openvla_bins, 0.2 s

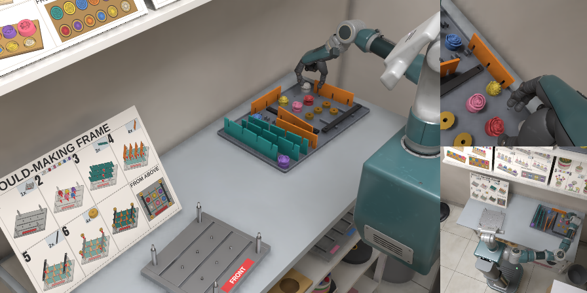R 294 -207 1817, 1 79 61, -90 -26 36, 42, tips 15 18 124, 24 75 126, 7 75 125, -10 40 66, -21 39 60. Base. Camera 1034, -1 -79 -61

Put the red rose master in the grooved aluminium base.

128 135 135 126 128 128 111 128 128 128 128 128 128 128 128 128 128 128 128 128 128 128 128 128 128
